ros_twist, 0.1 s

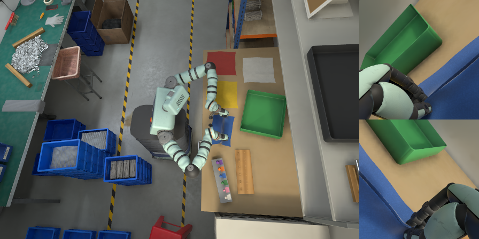R 534 -168 50, 0 0 -100, 100 0 0, 0, tips 13 26 104, 18 37 104, 4 38 104. L 536 14 51, 1 0 -100, -100 0 -1, 0, tips 14 -36 103, 16 -48 105, 4 -45 104. Base. Camera 441 -614 1592, -15 36 -92, 99 7 -13

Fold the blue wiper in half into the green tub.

right_twist: {linear: {x: -0.006, y: -0.001, z: 0.085}, angular: {x: 0.00, y: 0.00, z: 0.00}}
right_gripper: {position: 0.000}
right_thumb: {thumb_x: 0.000, thumb_y: 0.000, thumb_z: 0.000}
right_index: {index_x: 0.000, index_y: 0.000, index_z: 0.000}
right_middle: {middle_x: 0.000, middle_y: 0.000, middle_z: 0.000}
left_twist: {linear: {x: 0.002, y: -0.001, z: 0.090}, angular: {x: 0.00, y: 0.00, z: 0.00}}
left_gripper: {position: 0.000}
left_thumb: {thumb_x: 0.000, thumb_y: 0.000, thumb_z: 0.000}
left_index: {index_x: 0.000, index_y: 0.000, index_z: 0.000}
left_middle: {middle_x: 0.000, middle_y: 0.000, middle_z: 0.000}
cmd_vel: {linear: {x: 0.000, y: 0.000}, angular: {z: 0.00}}
